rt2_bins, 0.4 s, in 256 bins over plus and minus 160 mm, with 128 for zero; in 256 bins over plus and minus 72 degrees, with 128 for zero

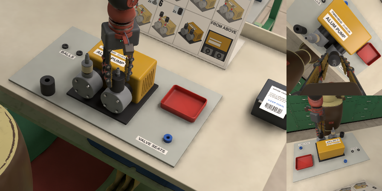R 488 -155 958, 0 0 -100, 79 -62 0, 42. Camera -322 -680 1880, 61 33 -72, 55 -83 9

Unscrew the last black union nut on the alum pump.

0 128 128 128 129 128 210 191
